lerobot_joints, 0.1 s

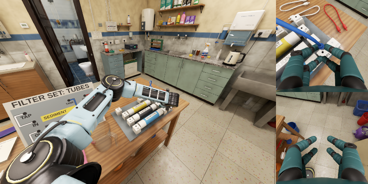R joints 47 62 -10 112 62 -96 114, 539 -380 311, 67 -1 -74, -1 -100 0, 26, tips 18 -21 131, 19 21 131, -19 21 131, -19 -20 131. L joints 97 29 -113 83 -126 70 6, 656 205 100, 58 33 -75, 49 -87 0, 8, tips 19 11 129, 19 -13 130, -19 -3 130, -19 6 130. Torso joints 652. Base. Head 37 34. Camera 125 51 570, 66 50 -57, 60 -80 0
{"right_j1.pos": 46.8, "right_j2.pos": 62.3, "right_j3.pos": -10.0, "right_j4.pos": 111.5, "right_j5.pos": 62.0, "right_j6.pos": -96.0, "right_j7.pos": 113.9, "right_grip.pos": 23, "right_thumb_x.pos": 18.3, "right_thumb_y.pos": -21.0, "right_thumb_z.pos": 130.6, "right_index_x.pos": 18.6, "right_index_y.pos": 20.9, "right_index_z.pos": 130.8, "right_middle_x.pos": -18.6, "right_middle_y.pos": 20.7, "right_middle_z.pos": 131.2, "right_ring_x.pos": -18.6, "right_ring_y.pos": -20.4, "right_ring_z.pos": 131.1, "left_j1.pos": 96.9, "left_j2.pos": 28.6, "left_j3.pos": -113.1, "left_j4.pos": 82.8, "left_j5.pos": -125.5, "left_j6.pos": 70.1, "left_j7.pos": 6.2, "left_grip.pos": 7, "left_thumb_x.pos": 19.0, "left_thumb_y.pos": 10.7, "left_thumb_z.pos": 129.2, "left_index_x.pos": 18.6, "left_index_y.pos": -13.3, "left_index_z.pos": 130.0, "left_middle_x.pos": -18.6, "left_middle_y.pos": -3.4, "left_middle_z.pos": 130.2, "left_ring_x.pos": -18.6, "left_ring_y.pos": 5.9, "left_ring_z.pos": 129.9, "t1.pos": 652.0, "forward.pos": 0.0, "left.pos": 0.0, "turn_left.pos": 0.0, "pan.pos": 36.9, "tilt.pos": 34.4}

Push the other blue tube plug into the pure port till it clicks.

{"right_j1.pos": 46.7, "right_j2.pos": 62.3, "right_j3.pos": -9.9, "right_j4.pos": 111.6, "right_j5.pos": 62.1, "right_j6.pos": -96.0, "right_j7.pos": 113.8, "right_grip.pos": 23, "right_thumb_x.pos": 18.3, "right_thumb_y.pos": -21.0, "right_thumb_z.pos": 130.6, "right_index_x.pos": 18.6, "right_index_y.pos": 20.6, "right_index_z.pos": 130.8, "right_middle_x.pos": -18.6, "right_middle_y.pos": 20.3, "right_middle_z.pos": 131.1, "right_ring_x.pos": -18.6, "right_ring_y.pos": -21.0, "right_ring_z.pos": 131.2, "left_j1.pos": 96.6, "left_j2.pos": 28.0, "left_j3.pos": -113.0, "left_j4.pos": 81.7, "left_j5.pos": -125.8, "left_j6.pos": 69.5, "left_j7.pos": 5.9, "left_grip.pos": 0, "left_thumb_x.pos": 18.8, "left_thumb_y.pos": -12.8, "left_thumb_z.pos": 115.7, "left_index_x.pos": 18.6, "left_index_y.pos": 22.6, "left_index_z.pos": 105.0, "left_middle_x.pos": -18.6, "left_middle_y.pos": 31.4, "left_middle_z.pos": 101.3, "left_ring_x.pos": -18.6, "left_ring_y.pos": -28.8, "left_ring_z.pos": 102.1, "t1.pos": 652.1, "forward.pos": -0.1, "left.pos": 0.1, "turn_left.pos": 0.0, "pan.pos": 36.8, "tilt.pos": 34.5}
